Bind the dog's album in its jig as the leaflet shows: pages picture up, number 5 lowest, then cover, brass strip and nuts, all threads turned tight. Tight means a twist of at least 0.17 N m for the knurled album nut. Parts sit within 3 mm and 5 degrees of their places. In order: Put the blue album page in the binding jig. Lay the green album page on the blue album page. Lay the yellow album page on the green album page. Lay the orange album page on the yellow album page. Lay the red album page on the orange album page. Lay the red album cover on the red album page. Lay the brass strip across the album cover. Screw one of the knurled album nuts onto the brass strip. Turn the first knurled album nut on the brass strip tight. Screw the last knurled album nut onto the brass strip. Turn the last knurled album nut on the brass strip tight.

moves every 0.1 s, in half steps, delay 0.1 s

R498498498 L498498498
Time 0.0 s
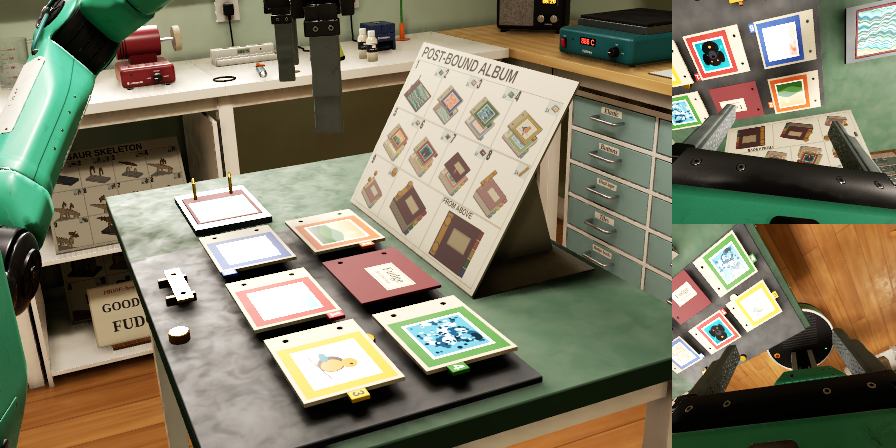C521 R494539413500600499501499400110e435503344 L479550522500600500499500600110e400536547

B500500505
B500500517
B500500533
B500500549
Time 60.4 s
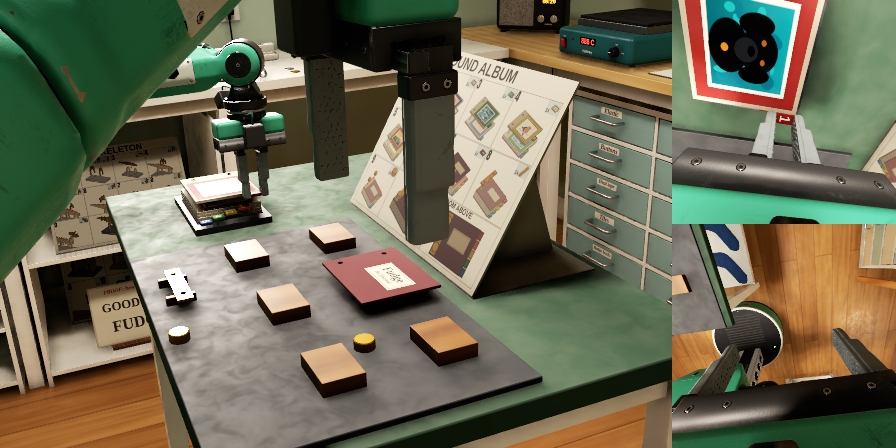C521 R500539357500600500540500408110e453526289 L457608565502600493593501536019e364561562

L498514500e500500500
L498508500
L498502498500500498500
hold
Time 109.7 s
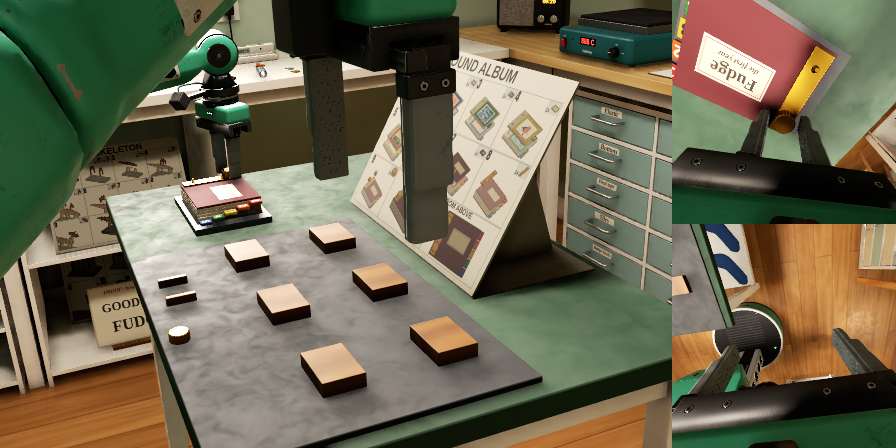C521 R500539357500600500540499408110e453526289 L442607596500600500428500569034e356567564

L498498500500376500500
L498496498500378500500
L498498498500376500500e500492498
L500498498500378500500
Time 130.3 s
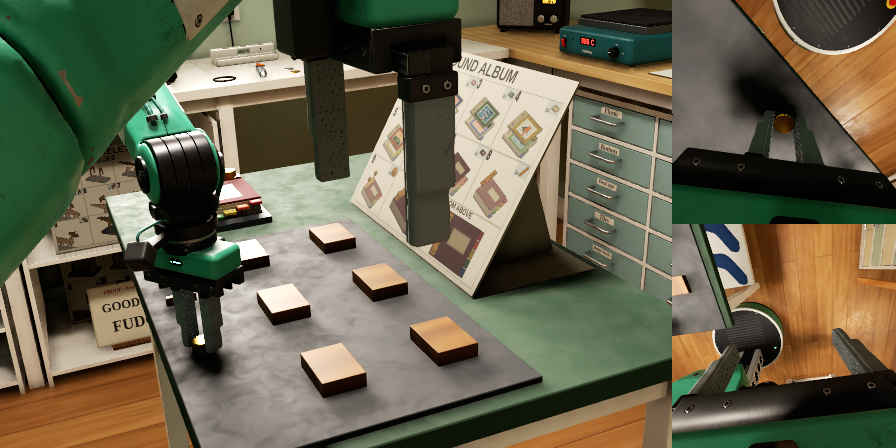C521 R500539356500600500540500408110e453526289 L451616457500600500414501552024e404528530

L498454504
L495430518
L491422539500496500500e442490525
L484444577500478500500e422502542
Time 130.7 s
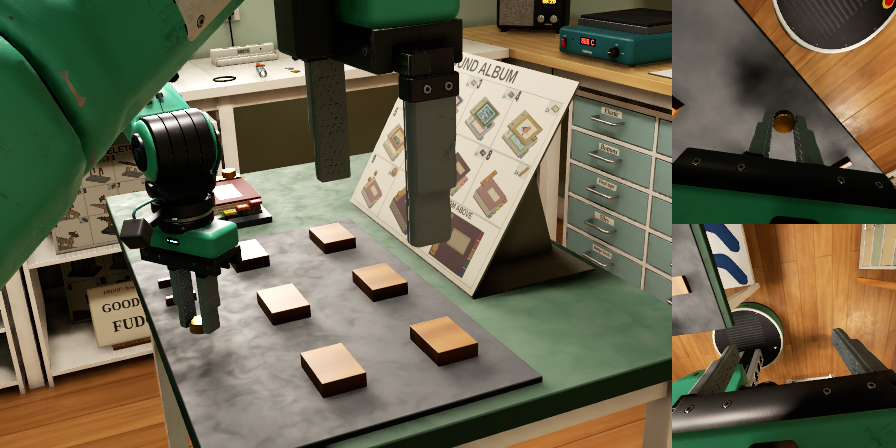C521 R500539356500600500540500408110e453526289 L451608459500600500415500552024e400526531

L479474607500458500500e411518555
L478494621500446500500e409530559
L476498622500442500500e409534553
L476500620502442500500e419556557
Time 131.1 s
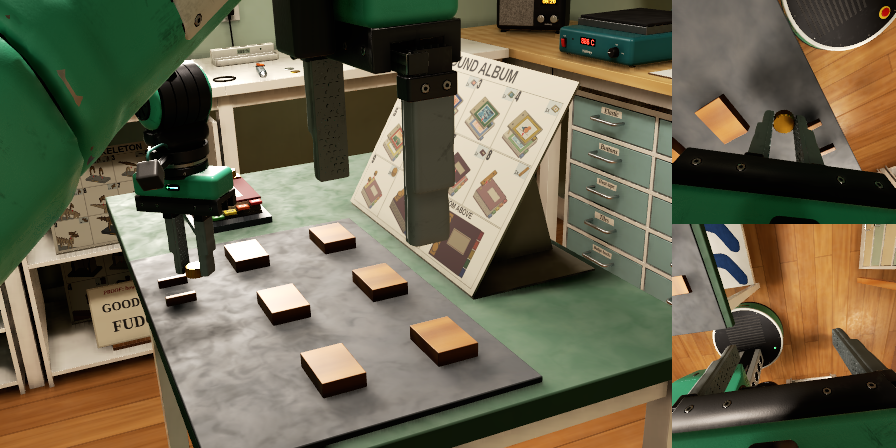C521 R500539357500600500540500408110e453526289 L447600479501600499404501528024e381529542

L476500622502442500500e423568558
L478500623502442500500e431580554
L478498623502440500500e432576545
L476500624502440500500e433568533
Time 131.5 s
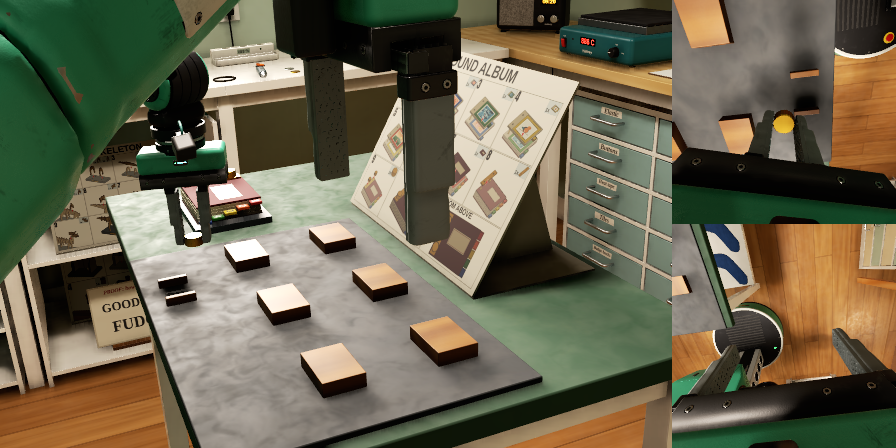C521 R500539357500600500540500408110e453526289 L443600504501600499401501487024e364543554

L476500622502442500500e438552521
L478500621502442500500e448560520
L478498623502440500500e456564518
L478498623502440502500e463552513
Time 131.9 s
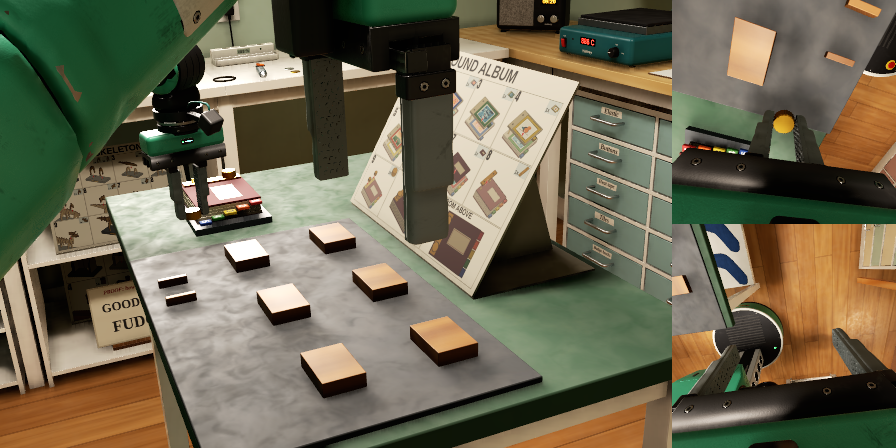C521 R500539357500600500539500408110e453526289 L438601529501600499415500447024e350556560

L478498623502442502500e467538507
L478500621502442500500e472530504
L478498623502442500500e478522502
L478498621502452500500e486514501
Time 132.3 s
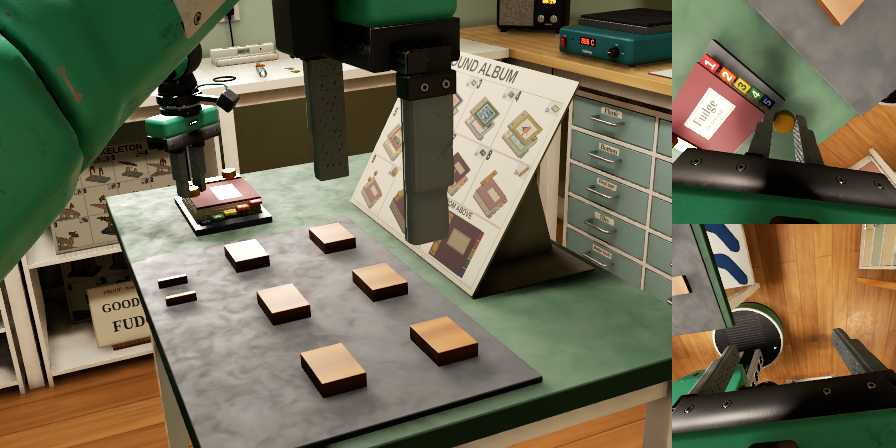C521 R500539357500600500540500408110e453526289 L433601555500600499445499417024e342566562

L478498619502464500500
L481502613502480500500
L482506601
L488514569
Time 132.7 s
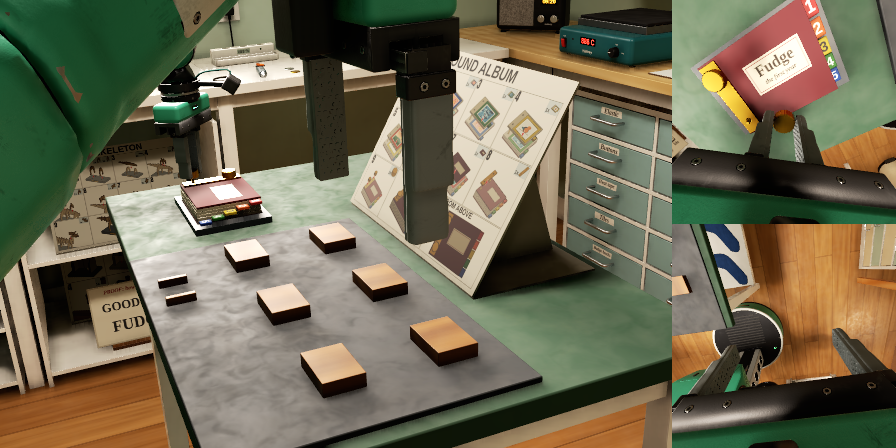C521 R500539357500600500539500408110e453526289 L428601580500600498469499405024e340570562

L493520538
L497514514
hold
hold
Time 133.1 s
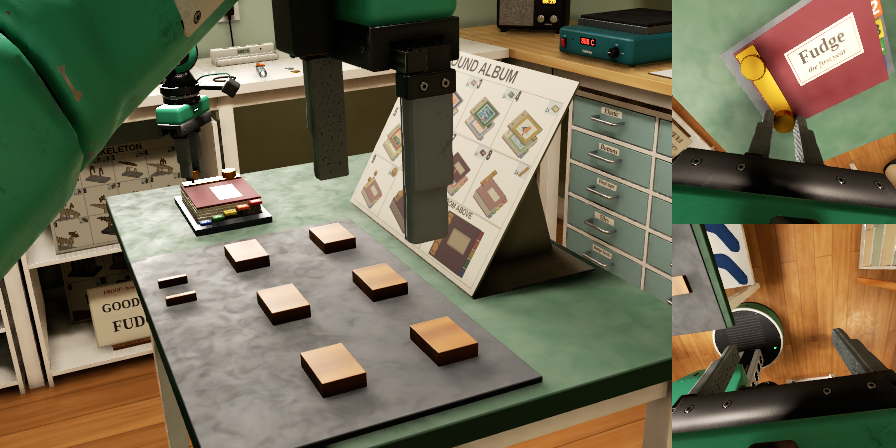C521 R500539357500600500540499408110e453526289 L426605590500600499469499405024e340571563

hold
hold
L500496498
hold
L500496496
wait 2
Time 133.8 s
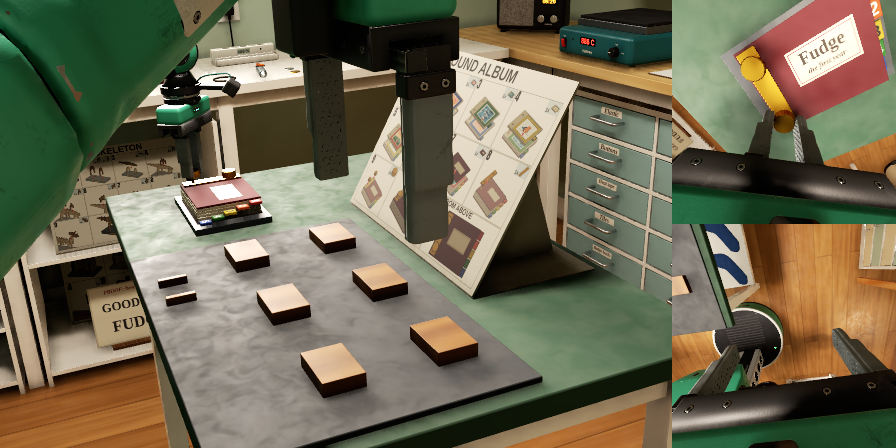C521 R500539357500600500540499408110e453526289 L427605590500600500469500405024e340571563

hold
L498500500
L498504500502500500500
L498506498
L498506498
L498504498
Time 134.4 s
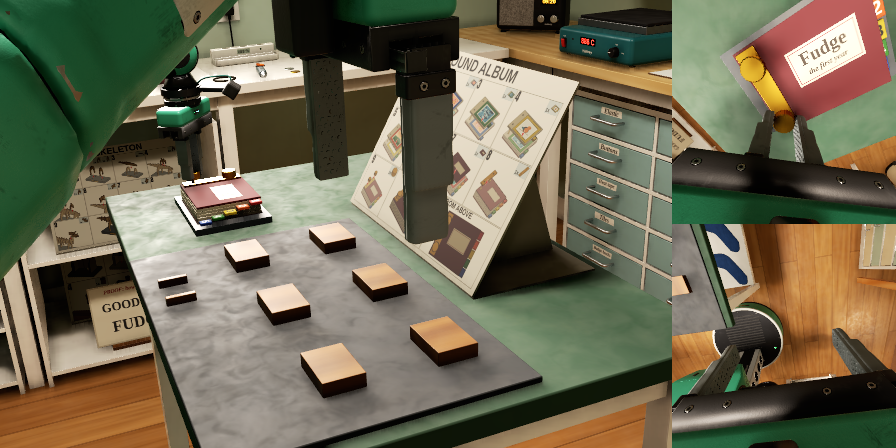C521 R500539357500600500540499408110e453526289 L427606590500600500469500405024e340572563

L498502498
hold
hold
L498500498500546500500
L498502498500592500500
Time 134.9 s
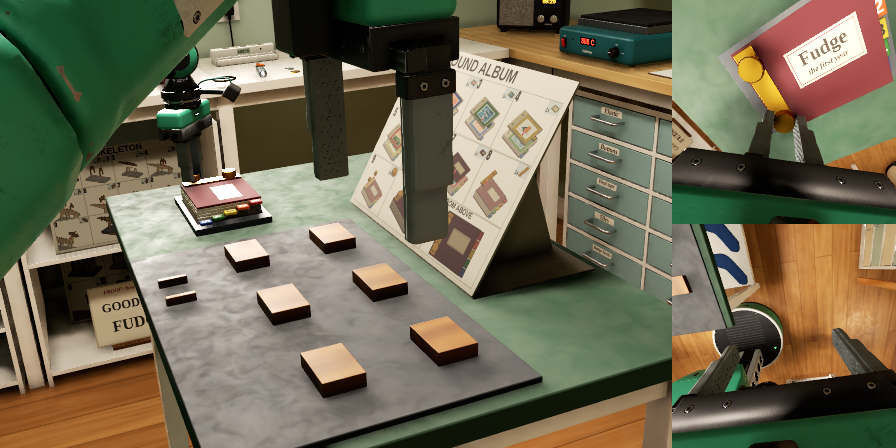C521 R500539357500600500540500408110e453526289 L427607590500600500469500405024e340572563

L498502498500614500500
L498502498500616502500
L498502498502616502500e502500500
L498502498500616500500
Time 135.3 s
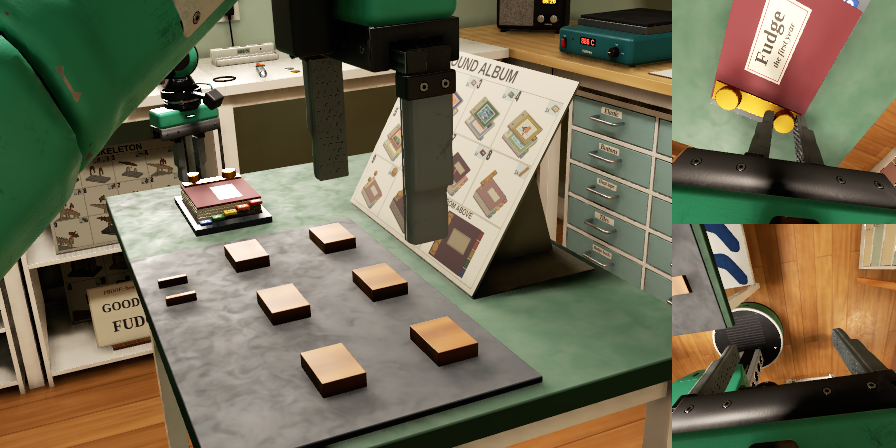C521 R500539357500600500540500408110e453526289 L427607590500600500413500451024e340573563

L498502500500618500500
L498502500500616500500e500500500
L498502500500616502500
L498502500500614502500
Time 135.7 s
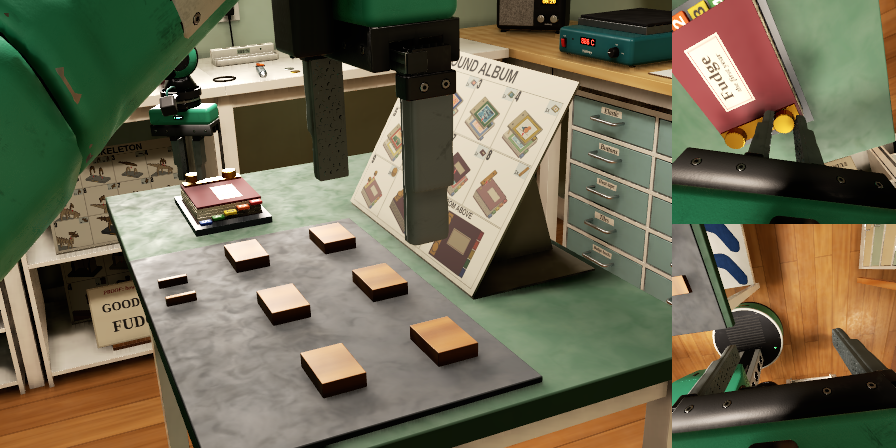C521 R500539357500600500540500408110e453526289 L426607590500600500405500532024e340574563

L498502498500616500500
L498502498500616500500e502498500
L498502498502616500500
L500502498502616500500
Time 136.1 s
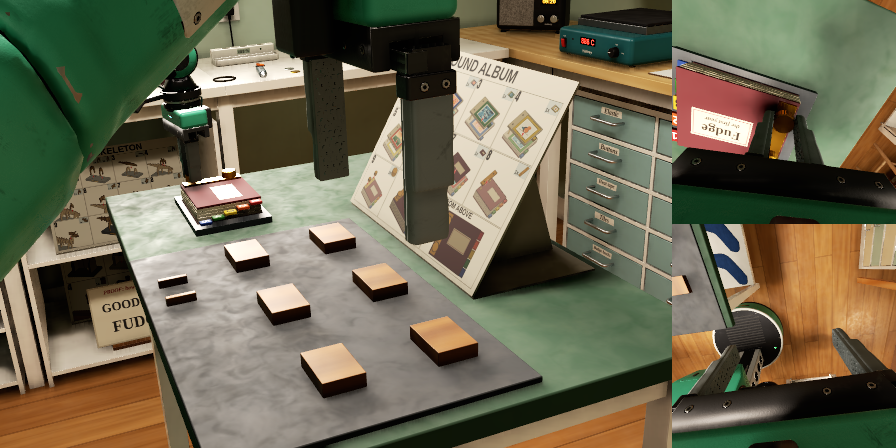C521 R500539357500600500540500408110e453526289 L426607590500600500460500592024e340574563

L500502498500616502500e504498500
L500502498500616502500
L498502498502616500500
L498502498500614500500e500500500
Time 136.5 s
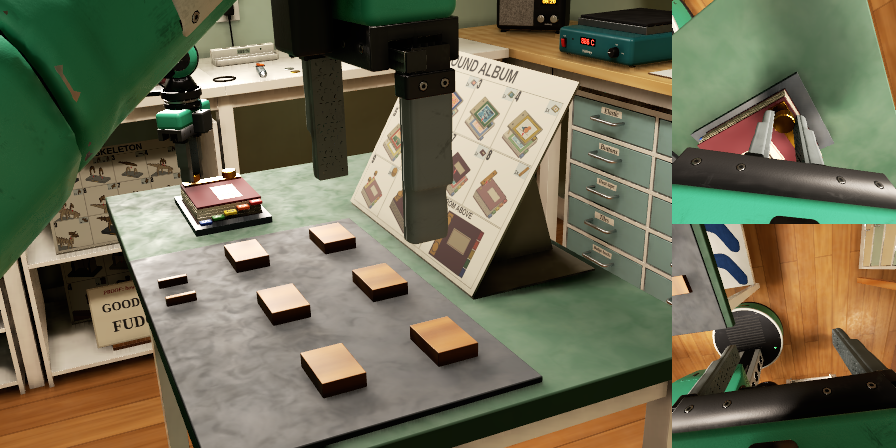C521 R500539357501600500540500408110e453526289 L426607590500600500542500591024e341574563

L498502498500616500500
L500502498500616500500
L500502498500614502500
L500502498502614500500e504496500
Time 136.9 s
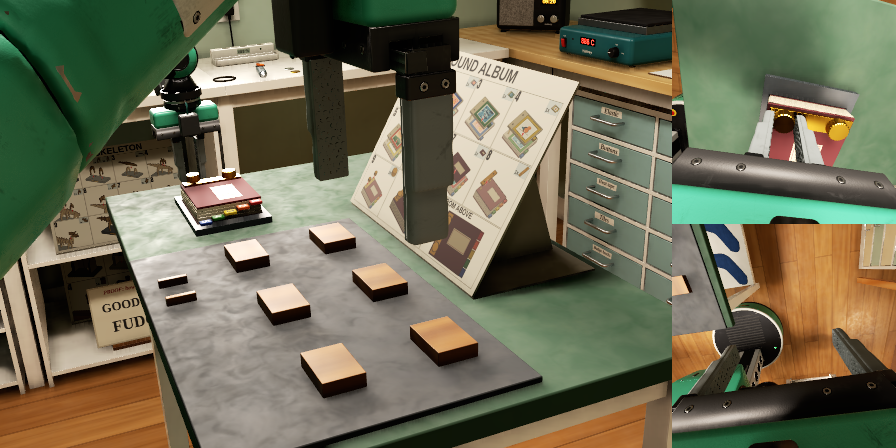C521 R500539357500600500539500408110e453526289 L426607590500600500596500529024e341575563

L500502498502616500500
L498502498500618500500
L498502498500616500500
L498502498500608500500e502498500
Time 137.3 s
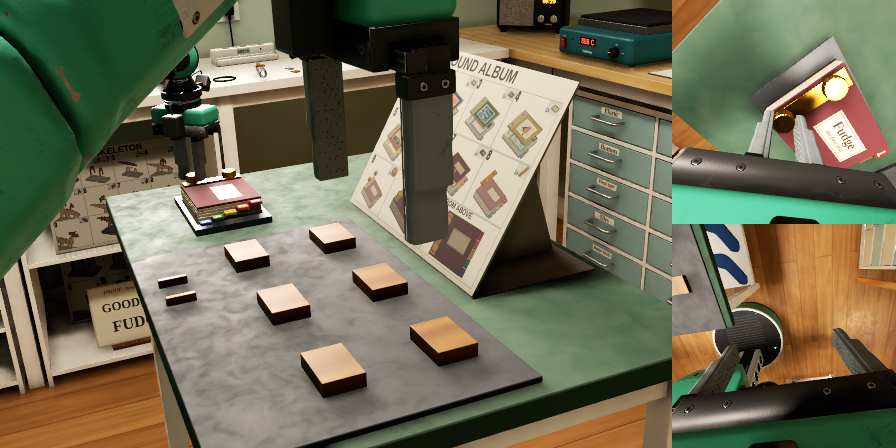C521 R500539357500600500540500408110e453526289 L427607590500600500586500448023e341575563

L498502498500568500500
L498502498500526500500
hold
hold
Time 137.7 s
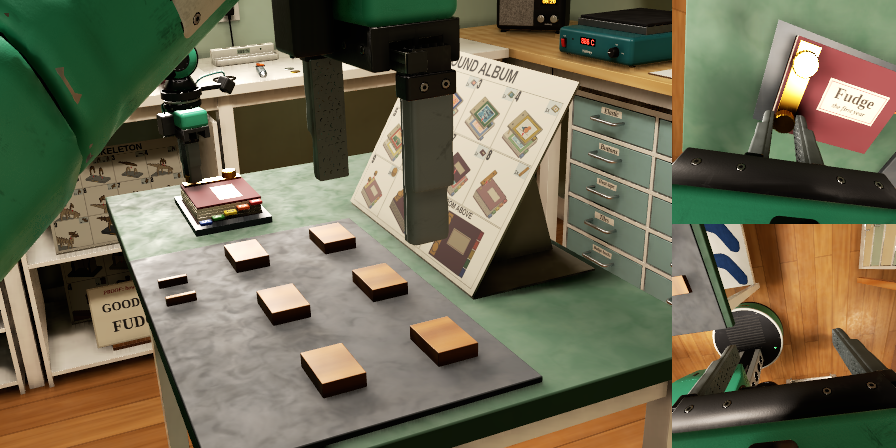C521 R500539357500600500539500408110e453526289 L427607590500600500549500413023e340575563

L498500498500496502511
L498500498500486500500
L498498498500446500500
L498496498500404500500
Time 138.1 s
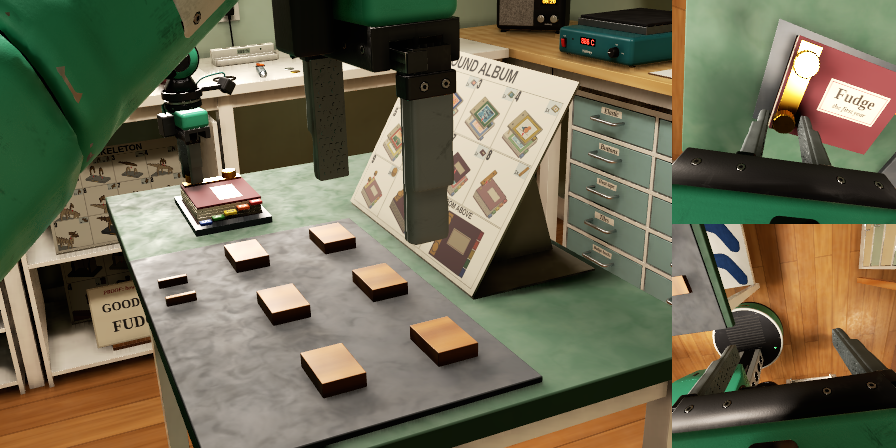C521 R500539357500600500539500408110e453526289 L426607590500600500552500415034e341575563

L500496498500382500500e506494500
L500498498500378500500
L500496498500378498500
L498498500500376500500e498494498
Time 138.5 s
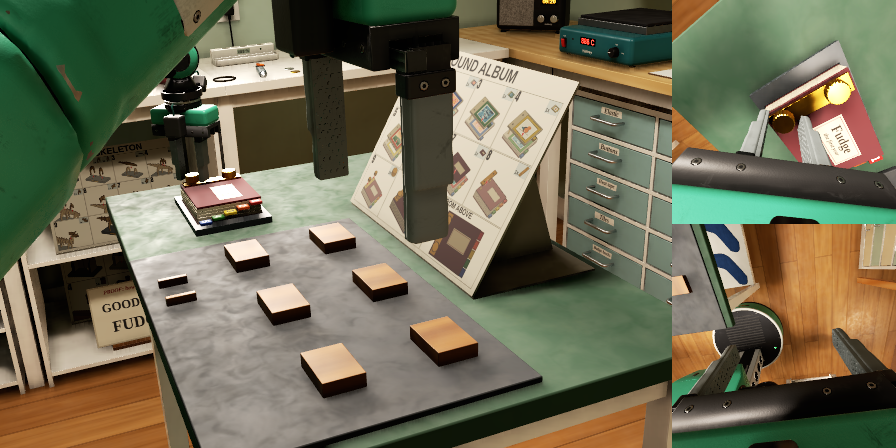C521 R500539357500600500540499408110e453526289 L427607590500600500597500476034e341575563

L498498500500376500500
L498496498500376500500
L498498498500378500500e502496500
L498500498500378500500
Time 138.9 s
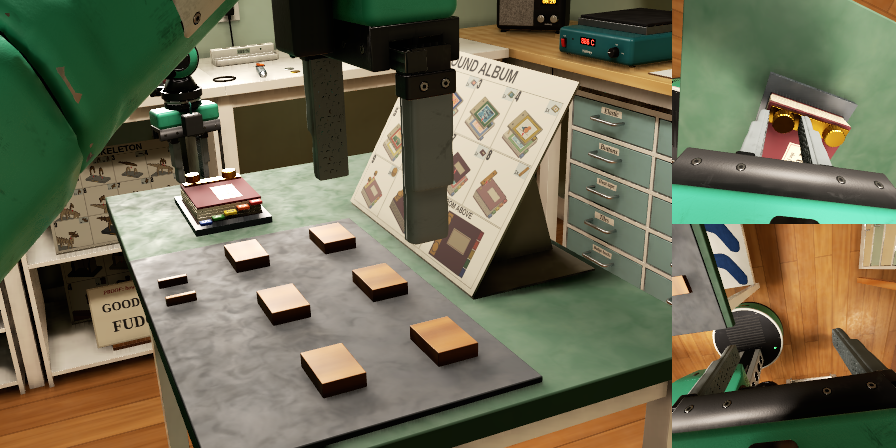C521 R500539357500600500539500408110e453526289 L426607590500600500579500561034e341575563

L500498498500376500500
L498498498500376500500e504498500
L498496498500376498500
L498496498500376498500e498492498
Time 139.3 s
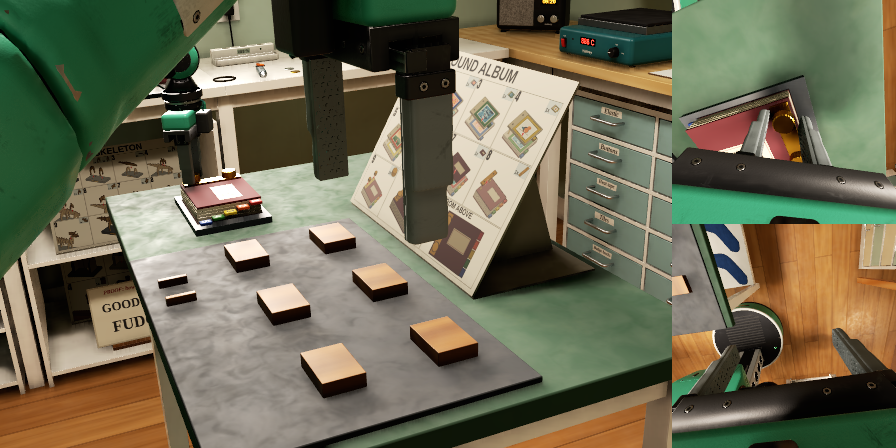C521 R500539357500600500539499408110e453526289 L426607590499600500502500600034e341574563

L498498498500376500500
L500496498500378500500
L500498498500376500500
L498500500500376498500e502498500
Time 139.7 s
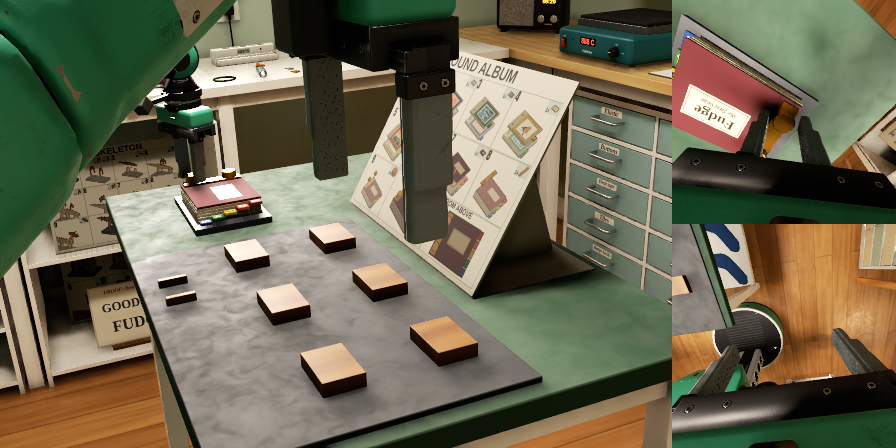C521 R500539357500600500540500408110e453526289 L427607590500600500423499564034e341574563

L498498498500376498500
L498496498500378498500
L498498498500378500500e504496500
L498498498500378500500
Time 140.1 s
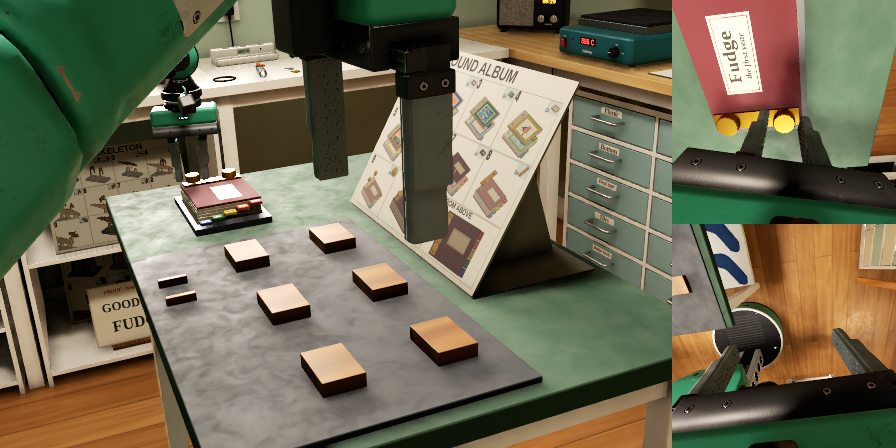C521 R500539357500600500540500408110e453526289 L427607590500600501402500479034e340574563

L500496498500376498500e498492498
L498498498500384498500
L498498498500426498500
L498498498500472500500
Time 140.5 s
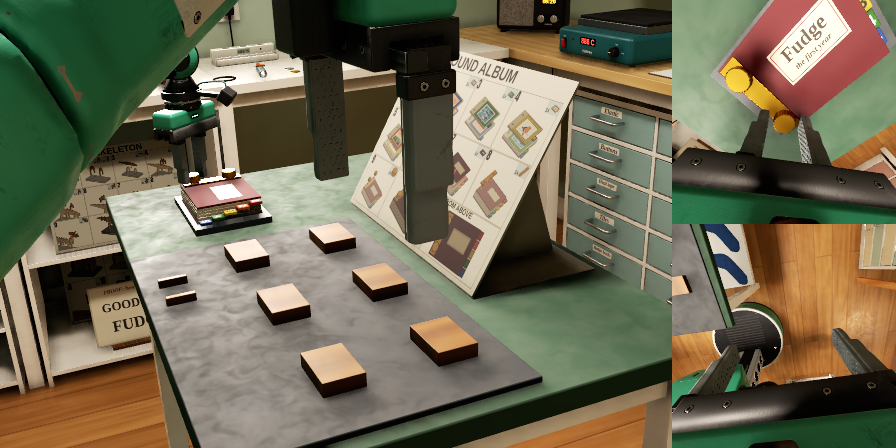C521 R500539357500600500539500408110e453526289 L426607590500600500454500411034e340573563

hold
L500498498
hold
hold
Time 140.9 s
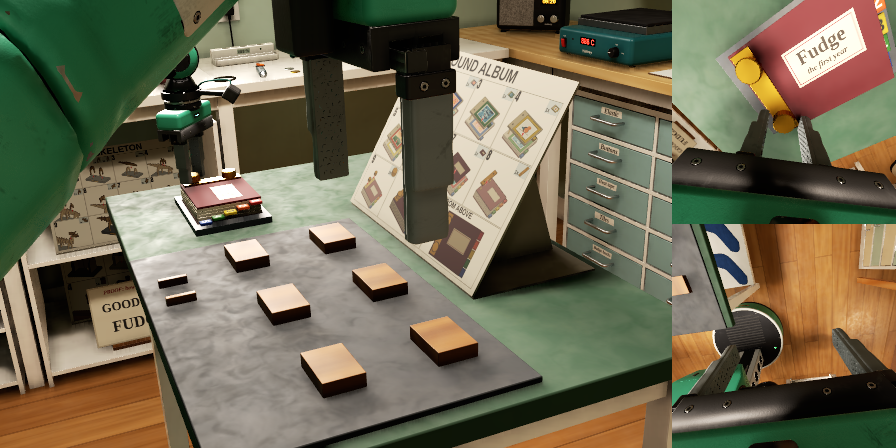C521 R500539357500600500539500408110e453526289 L427607590500600500466500406034e340573563

L498498498500502500465
L498498498500512500500
L498498498500550500500
L498498500500590500500e504496500
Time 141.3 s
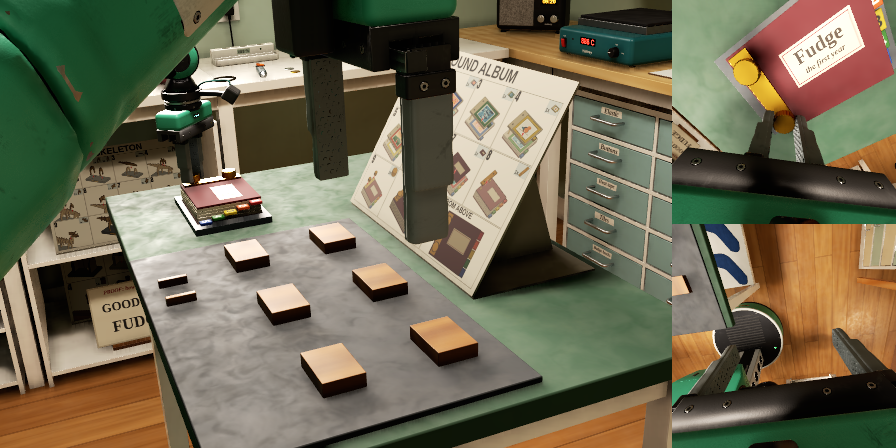C521 R500539357500600500540499408110e453526289 L426607590500600500459500409024e340573563

L498498500500610500500
L498498500500614500500
L498498498500614500500
L498498498500616500500e504496500
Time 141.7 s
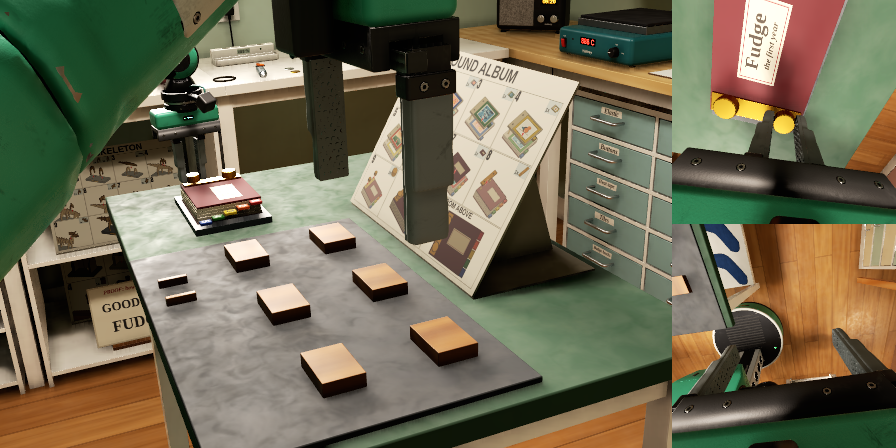C521 R500539357500600500539500408110e453526289 L426607590500600500406500465024e340574563

L498498498500616500500
L498498498502614500500
L500498498502614500500e504498500
L500498498500614502500
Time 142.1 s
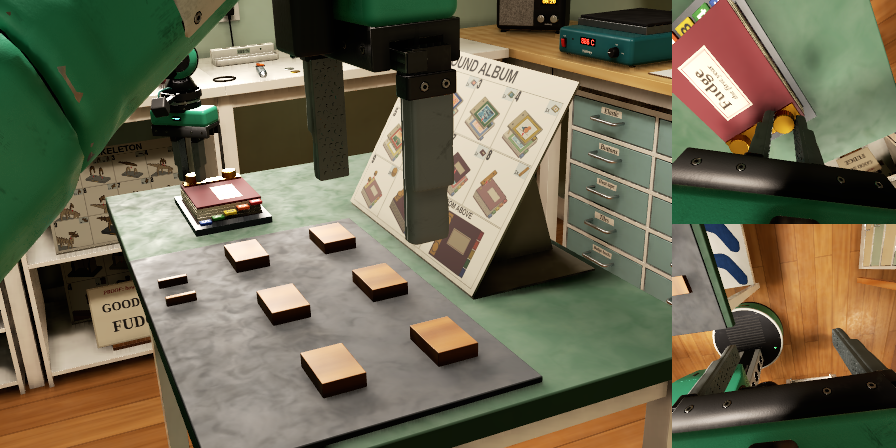C521 R500539357500600500539500408110e453526289 L426607590500600500411500546024e340574563

L498498498500616502500
L498498500502614500500e502496500
L498498500502612500500
L498498498502614500500
